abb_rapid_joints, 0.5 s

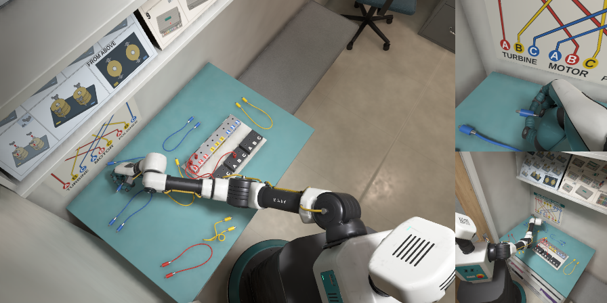R joints 39 28 53 26 -48 40, 644 -496 49, 38 36 -85, 68 -73 -1, 2, tips 18 34 107, 18 58 108, 7 45 66, -10 42 59, -22 41 53. Torso joints 398. Base. Camera 382 -48 1272, -13 -39 -91, -98 20 5
MoveAbsJ [38.7,28.3,53.5,26.2,-47.7,40.2], vmax, fine, tool0;
g_MoveTo 1.8;
Set_thumb [17.5,34.2,106.7];
Set_index [18.3,57.5,108.2];
Set_middle [6.6,44.5,66.0];
Set_ring [-10.0,41.6,58.8];
Set_little [-21.7,40.8,53.4];
Set_torso [397.5];
Set_base [0.0,0.0,0.0];

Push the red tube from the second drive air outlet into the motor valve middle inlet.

MoveAbsJ [40.1,27.3,52.2,27.2,-47.5,37.4], vmax, fine, tool0;
g_MoveTo 0.0;
Set_thumb [17.8,38.0,105.2];
Set_index [18.9,54.3,106.7];
Set_middle [6.6,44.6,66.2];
Set_ring [-10.3,41.8,58.4];
Set_little [-21.4,40.7,53.1];
Set_base [-0.2,0.0,0.0];
